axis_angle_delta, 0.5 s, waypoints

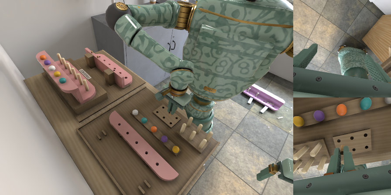R 368 -133 112, 1 0 -100, -37 -93 -1, 8. L 498 278 111, 0 0 -100, 0 -100 0, 110. Base. Camera 797 -83 638, -63 -25 -74, -42 91 5

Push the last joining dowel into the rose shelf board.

right position: -2.3 -10.7 4.8; rotation: -0.49 0.87 -0.01 0.3; gripper: 0.0
left position: 0.0 0.0 0.0
